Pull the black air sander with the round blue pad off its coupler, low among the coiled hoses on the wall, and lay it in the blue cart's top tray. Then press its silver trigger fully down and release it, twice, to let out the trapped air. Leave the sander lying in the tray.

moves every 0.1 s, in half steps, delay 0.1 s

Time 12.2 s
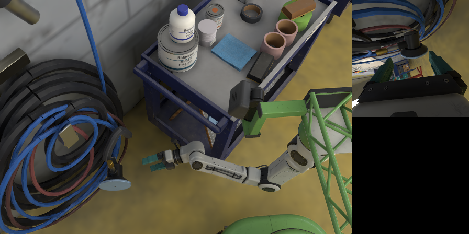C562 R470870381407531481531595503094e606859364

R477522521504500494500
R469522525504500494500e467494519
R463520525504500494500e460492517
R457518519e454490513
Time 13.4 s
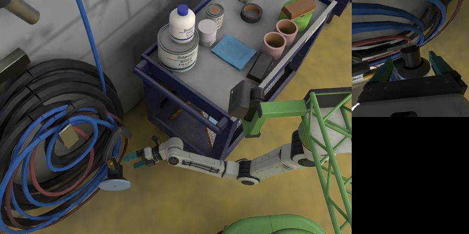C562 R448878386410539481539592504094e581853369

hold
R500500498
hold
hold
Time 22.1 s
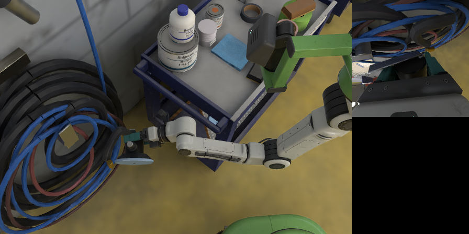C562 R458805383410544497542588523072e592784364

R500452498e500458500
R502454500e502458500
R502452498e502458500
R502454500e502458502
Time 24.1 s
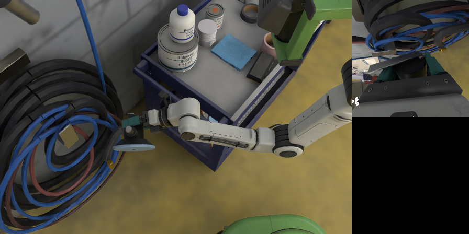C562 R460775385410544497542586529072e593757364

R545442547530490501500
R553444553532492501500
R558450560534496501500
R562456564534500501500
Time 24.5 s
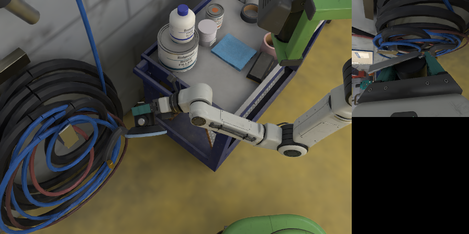C562 R471763397411545503539574554072e600758365

R566466566534502499500
R570472568534504499500
R576482572534508499500
R580488574532510501500
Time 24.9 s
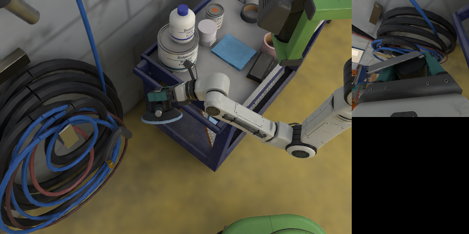C562 R486758411411543517542557571072e609759364

R580494574532512501500
R582498574532514501500
R582500574532516501500
R582502574530516501500
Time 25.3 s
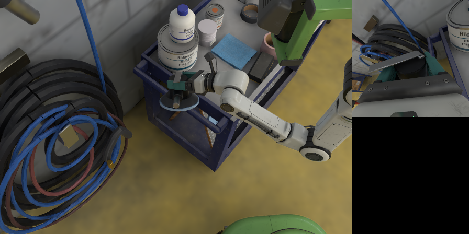C562 R503758427414536536549539578072e622759361

R582500572530516501500
R584500572530516501500
R584500572532514501500e552490493
R584502572532514501500e554488503
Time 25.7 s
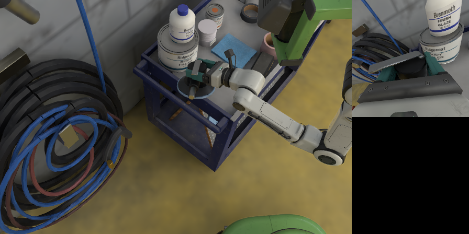C562 R521758442419526552558520579072e632757359

R582508570532516501500e548488505
R576516566530514501500e530492493
R561536552522510501500e503498480
R541552535514508500500e483504474
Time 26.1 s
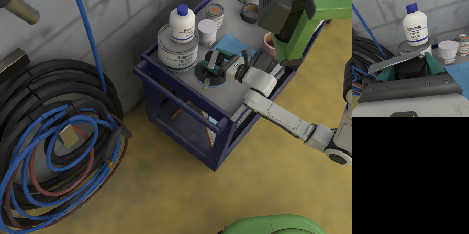C562 R536763456424514564565503576072e638756357

R520552515508504500500e475506477
R508540504e478504485
R502520500e486502494
Re494500500
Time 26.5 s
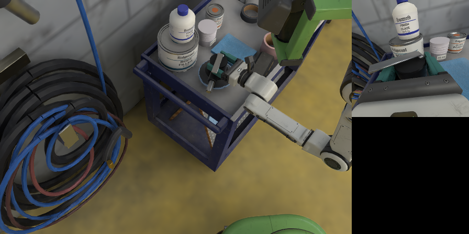C562 R539772458426511566566501575072e635757354

hold
hold
hold
R500504500502500502500
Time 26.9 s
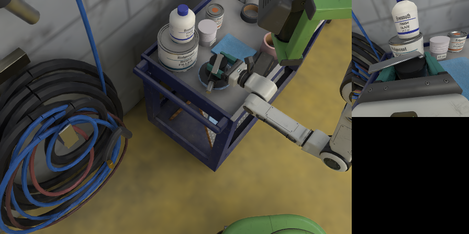C562 R539772458426511566566501575072e634757354

R500512500
R500518500
R500518500
R500520498
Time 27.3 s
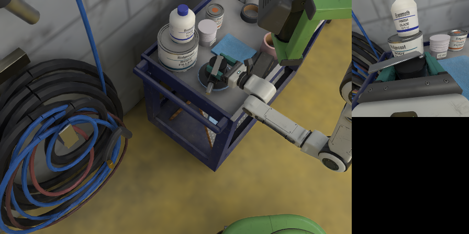C562 R539776458426510566566500575072e633757353

R502520500
R502516500
R502510500
hold
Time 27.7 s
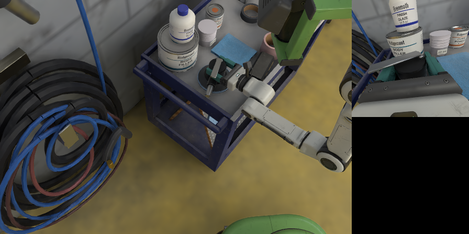C562 R539780458426510566566500575072e632757353

hold
R502502498
R502502498500500500522
R502500498
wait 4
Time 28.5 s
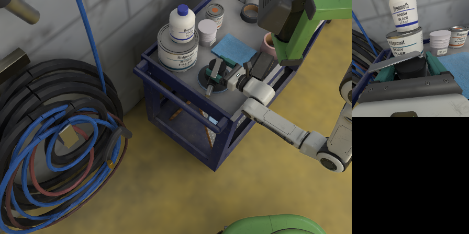C562 R539780458426510566566500575087e632757353

hold
hold
R502500498
R516498484
R535494469
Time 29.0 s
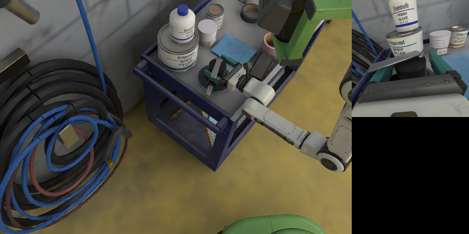C562 R540780457426510566566500575094e633757352

R553492453
R563488446500500498500e548476439
R557484447496498494500e555474453
R543482457492494490500
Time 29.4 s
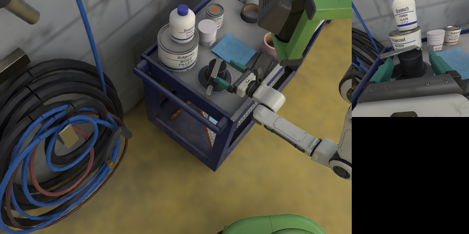C562 R551778448426512566567500575094e644752341

R525480475490492484500
R510478488491490480500
R500476496489490478500
R496476496487490476500
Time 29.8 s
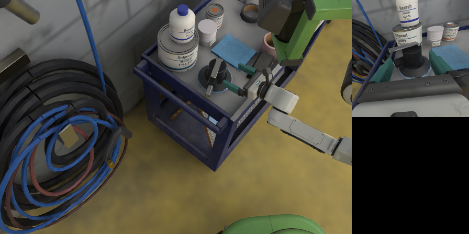C562 R555774443424526560562497579094e662746353

R492476496485488474460
R490478496485488472460
R486482496485486470460
R484484496483486468500
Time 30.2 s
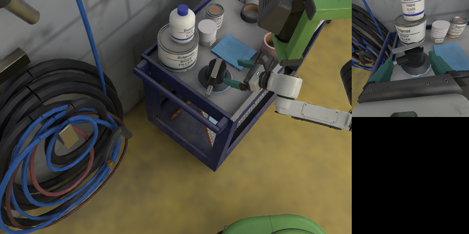C562 R554769442427546550554495584089e673736381

R480488495483486468460
R476490495483488468460
R476494497483488468460
R472496499485488468460
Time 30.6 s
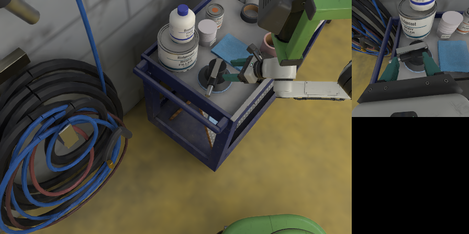C562 R550767442436568536545495589053e669726409

R470498501485488468460e435468596
R466502501483488468460e426484576
R464504503483488470500e418496560
R464506501485488472500e419504546
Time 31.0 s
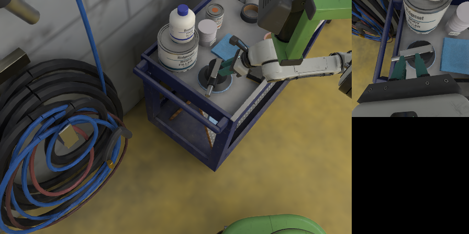C562 R543767442451584522535496594017e654722426

R466506501487488474500e423508534
R474504501491492480500e435506524
R482504502492494486500e454506515
R492502502496498492500e476504507
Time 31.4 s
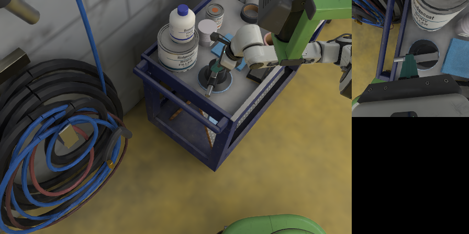C562 R537768442464592511528499596000e643723431

hold
hold
R500498500
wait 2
R500508500
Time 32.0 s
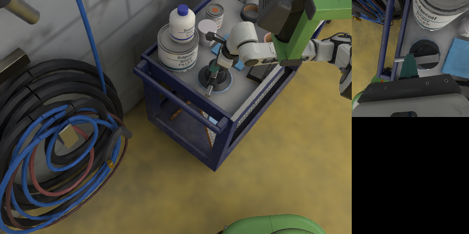C562 R536768442467594510527500596000e640723432

R500516500
R498524498
R498526498
R500526500
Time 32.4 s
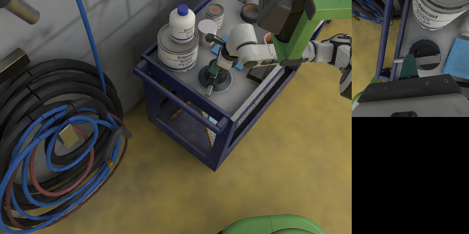C562 R536771443467594510528500596000e640724431

R500536500
R500538500
R500536500
R500532500
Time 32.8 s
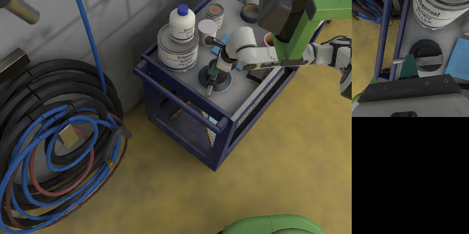C562 R536774442466594510527500596000e640725430

hold
hold
R500510500
R500494500
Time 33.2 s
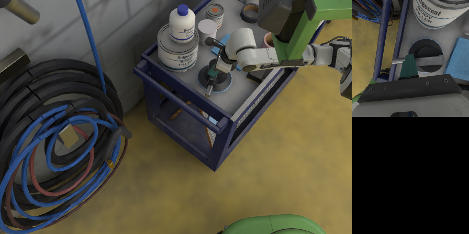C562 R536774442466594510527499596000e640725430

R500486500
R500484500e498498502
R500486500
R500482500
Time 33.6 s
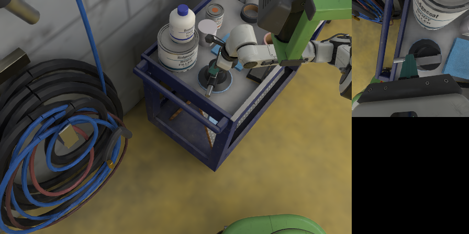C562 R536770443467594509528500596000e640724431

hold
R500502500
R500514500
R500524498
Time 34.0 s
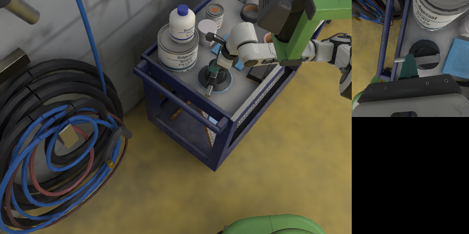C562 R536769443467594510528500596000e640724431

R500528498
R500530500
R500540500
R500538500
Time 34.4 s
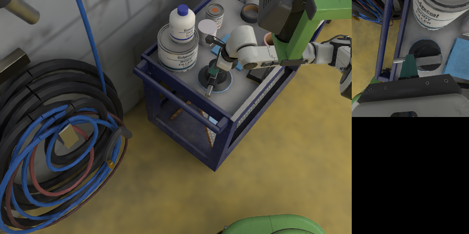C562 R536772442466594510527500596000e640725430

R500532500
hold
hold
R500508500
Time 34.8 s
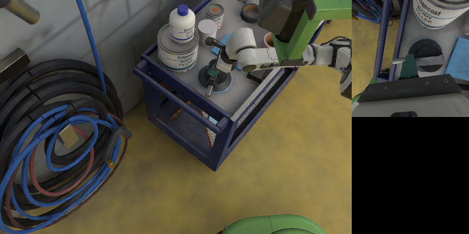C562 R536774442466594510527500596000e640725430

R500488500
R500472500e496494506
R500464500498500498540
R498446500500500500540
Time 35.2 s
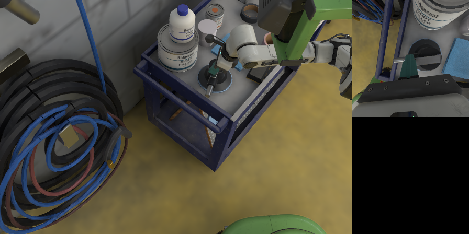C562 R536770442467594509528500596000e640723432

R500438500500500500540
R500444500500500500540e494496506
R500452500500500500540e488514492
R500466498500500500540e490512494
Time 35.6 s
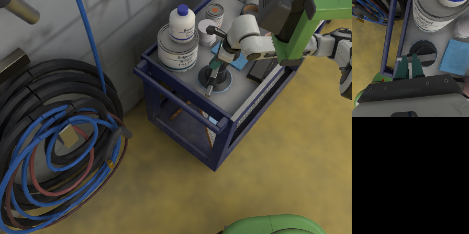C562 R536758442467594509528500596023e638722433

R500478500500500500540
R500490500500500500540
R500494500500500500540
R500498500500500500540
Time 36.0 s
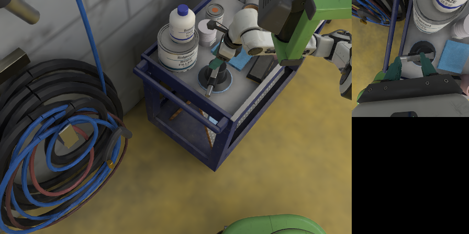C562 R536754442467594509528500596059e637722434

hold
hold
hold
hold
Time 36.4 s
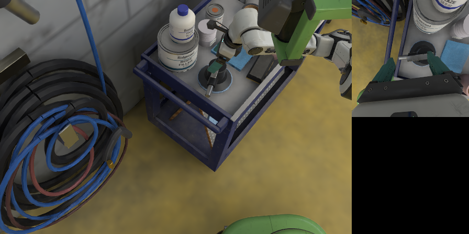C562 R536754442467594509528500596090e637722434

hold
hold
hold
hold
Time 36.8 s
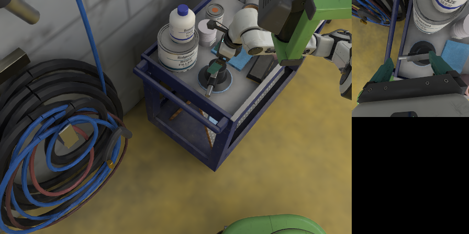C562 R536754442467594509528500596094e637722434

hold
hold
hold
hold
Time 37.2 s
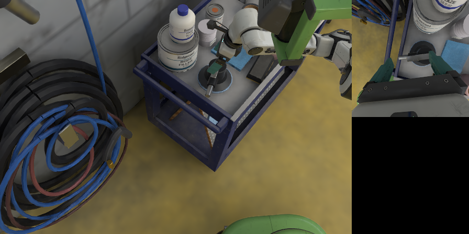C562 R536754442467594509528500596094e637722434

done
